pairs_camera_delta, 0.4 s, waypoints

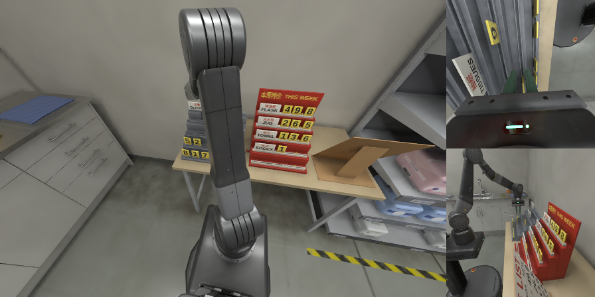R -59 -98 789, 1 69 73, -17 72 -68, 18. Base. Camera 702, 0 -69 -73

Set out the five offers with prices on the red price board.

position x=-89 y=+16 z=+37 rotation rx=+0.1 ry=-0.3 rz=+0.3 | base forward=+0 left=+0 turn_left=+0.0
